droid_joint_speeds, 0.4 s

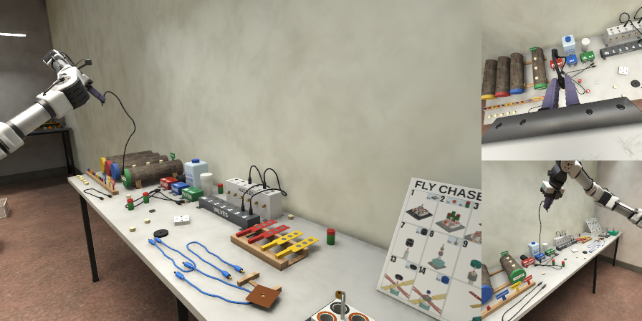R joints -3 118 -74 80 70 -105 77, 727 386 497, 71 -1 -71, -1 -100 0, 13. Torso joints 621. Base. Camera 343 -1102 504, 60 77 -22, 79 -62 -4

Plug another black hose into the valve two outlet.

[-0.01, 0.00, -0.01, -0.01, 0.00, 0.00, 0.00, 1.00, 0.000, 0.000, 0.000, 0.000]
